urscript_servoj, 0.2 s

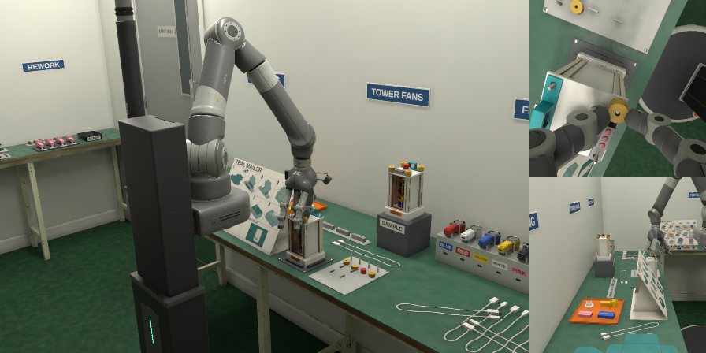R joints -42 30 -48 136 35 37 109, 426 -13 197, 0 0 -100, -95 -32 0, 14, tips 0 -20 175, 30 98 174, 0 17 177, -30 99 175. Torso joints 865. Base. Camera -709 -1259 881, 59 75 -31, 78 -63 -4
servoj([-0.7291, 0.5155, -0.8402, 2.3703, 0.6160, 0.6388, 1.9085])
rq_move(232)
set_thumb([0.000, -0.020, 0.175])
set_index([0.030, 0.098, 0.174])
set_middle([0.000, 0.017, 0.177])
set_ring([-0.030, 0.099, 0.175])
set_torso([0.865])
set_base([0.000, 0.000, 0.0000])

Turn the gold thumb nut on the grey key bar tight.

servoj([-0.7385, 0.5247, -0.8545, 2.3682, 0.6291, 0.6481, 1.9516])
rq_move(254)
set_thumb([0.000, 0.000, 0.166])
set_index([0.030, 0.095, 0.177])
set_middle([0.000, -0.014, 0.162])
set_ring([-0.030, 0.096, 0.176])
set_base([0.000, 0.000, -0.0005])
